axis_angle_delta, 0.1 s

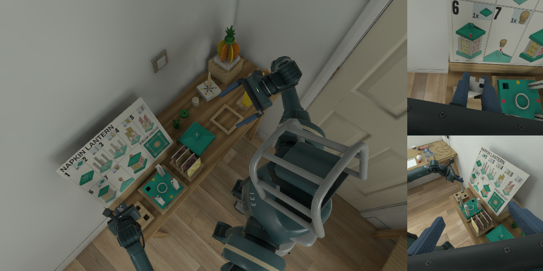R 300 -171 501, 57 62 -53, 78 -62 11, 110. L 559 268 177, 61 -29 -74, -44 -90 0, 19. Base. Camera 205 239 1247, 17 -35 -92, -90 -44 1

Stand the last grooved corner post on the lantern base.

left position: -0.1 -1.9 0.3; rotation: 0.00 0.09 -1.00 10.0; gripper: 0.0
base: 0.0 0.0 0.0
